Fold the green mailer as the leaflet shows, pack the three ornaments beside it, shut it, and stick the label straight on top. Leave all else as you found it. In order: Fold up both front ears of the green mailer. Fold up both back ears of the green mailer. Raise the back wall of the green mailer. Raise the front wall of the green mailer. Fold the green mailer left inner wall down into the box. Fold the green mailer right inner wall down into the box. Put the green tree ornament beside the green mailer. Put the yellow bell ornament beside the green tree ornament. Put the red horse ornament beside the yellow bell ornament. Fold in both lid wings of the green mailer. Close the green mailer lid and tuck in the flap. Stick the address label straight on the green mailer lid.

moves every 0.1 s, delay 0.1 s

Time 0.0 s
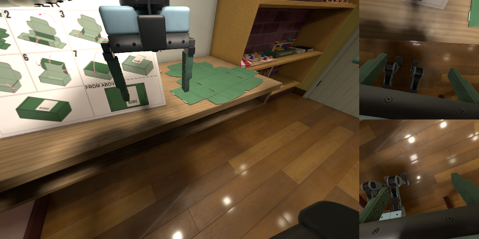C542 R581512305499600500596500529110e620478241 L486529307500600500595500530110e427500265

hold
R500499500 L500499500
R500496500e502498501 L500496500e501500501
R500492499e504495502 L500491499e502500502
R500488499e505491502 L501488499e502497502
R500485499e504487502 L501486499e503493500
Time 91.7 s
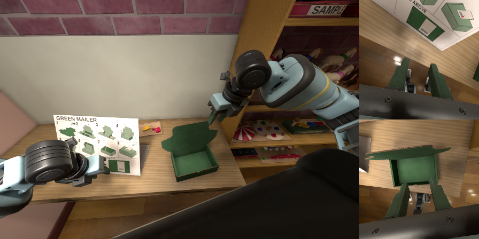C542 R532577338484596521593508535036e612548310 L424612303498596529595493530036e365569240

B526540512
B526540512
B526540512
B525539511
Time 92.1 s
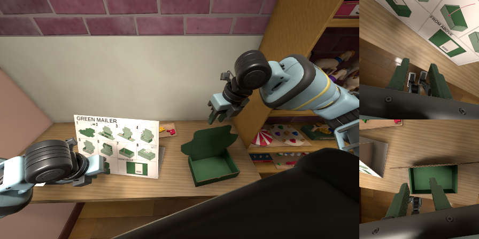C542 R532577338484596521593508535036e613548310 L424612303498596529595493530036e365569240

B525539511
B525539512
B524538512
B523536511
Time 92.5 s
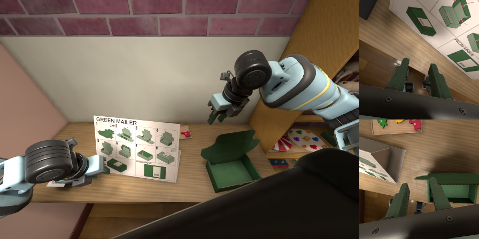C542 R532577338484596521593508535036e612548310 L424612303498596529595493530036e365569240

B523535510
B522534510
B521532510
B520530509
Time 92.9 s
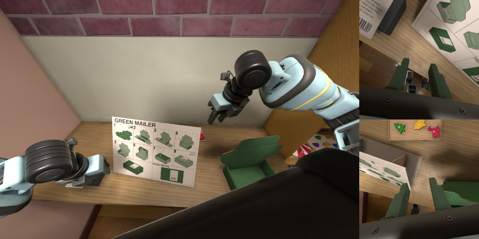C542 R532577338484596521593508535036e613548310 L424612303498596529595493530036e365569240

B519529509
B517527508
B515524507
B514521506
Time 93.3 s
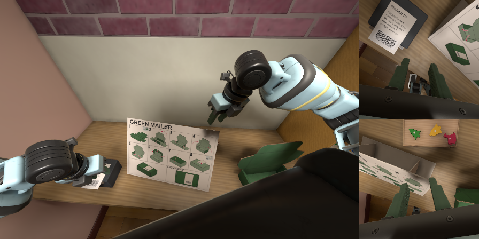C542 R532577338484596521594508534036e613548310 L424612303498596529595493530036e365569240

B512519506
L501500500 B511516505
B509513504
B507511503
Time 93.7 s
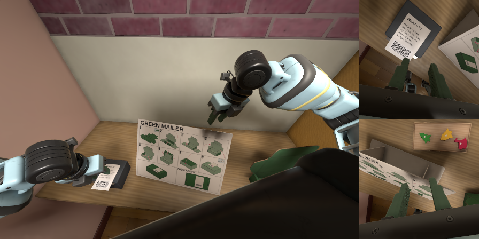C542 R532577338484596521594508534036e613548310 L424612303498596529595493530036e365569240

B505508503
B503505502
hold
hold
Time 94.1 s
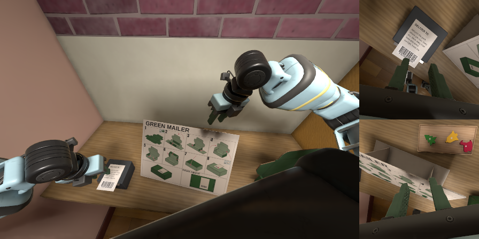C542 R532577338484596521594508534036e613548310 L424612303498596529595492530036e365569240

hold
hold
hold
hold
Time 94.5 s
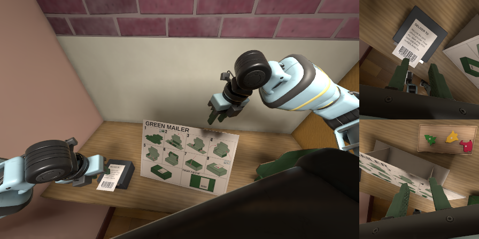C542 R532577338484596521593508535036e613548310 L424612303498596529595493530036e365569240

R500500501500499500500
R498502502498497499500
R496504504496495498500e494497505
R494506507495492498500e492494506
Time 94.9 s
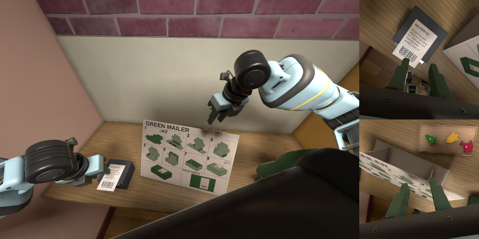C542 R532578339484597520593508536036e612548311 L424612303498596529595493530036e365569240

R492506511494489498500e490492508
R491508513493487497500e486491510
R491509515492486497500e483489511
R491508518492485497500e482486511
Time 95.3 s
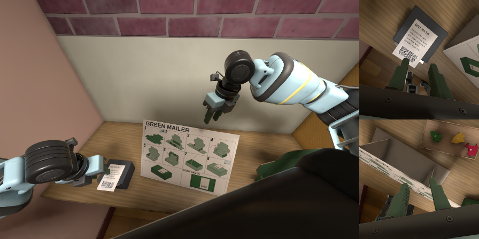C542 R529581343485599508586509549036e608545314 L424612303498596529595493530036e365569240

R492509521492485497500e481484512
R494507523493485498500e480482511
R497504525495485499500e481482509
R500500528497486500500e481479506
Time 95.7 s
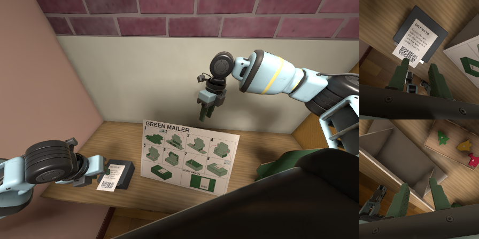C542 R526584351488599493574513566036e599538319 L424612303498596529595493530036e365569240

R502500529498488500500e481479505
R504496529500490500500e483479504
R507495528501491500500e485482503
R507492526502493500500e487484501
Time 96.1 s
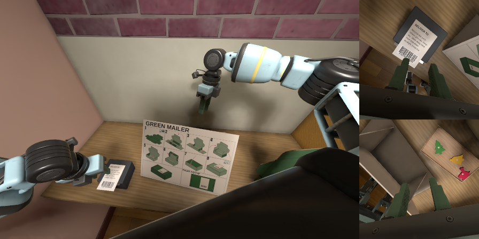C542 R526584364490599488560516578036e591530322 L424612303498596529595493530036e365569240

R507490522503494500500e489485500
R507493517503495500500e492489500
R505494513e494492500
R502496507501499500500
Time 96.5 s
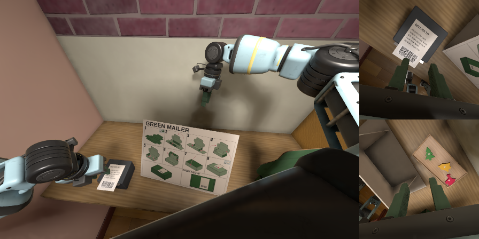C542 R530581374491599490552513584036e586524322 L424612303498596529595493530036e365569240

hold
R500500500
hold
hold
hold
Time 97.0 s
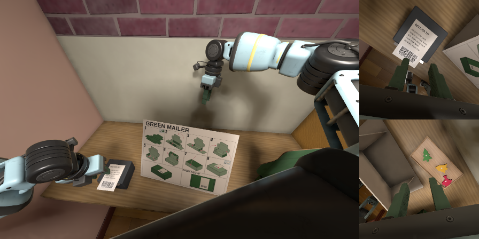C542 R530580376491599491551512585036e585522322 L424612303498596529595493530036e365569240

hold
R500499500
hold
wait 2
R500518500500500500511
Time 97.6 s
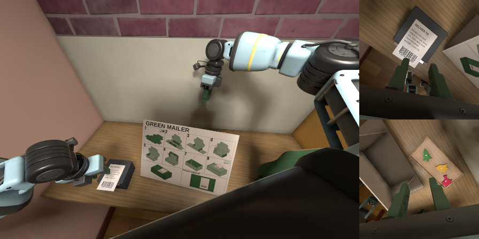C542 R530579376491599491551512585036e585522322 L424612303498596529595493530036e365569240

R500537500
R500555500e501521505
R500563500e499524506
R500567500e497529506
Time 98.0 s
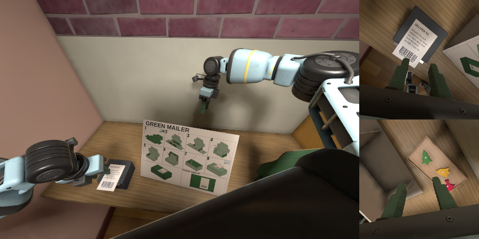C542 R530597376491599491552512585047e586528323 L424612303498596529595493530036e365569240

R499567500e494531506
R499567500e491532505
R500567499500500501500e489534505
R500555500e489529503
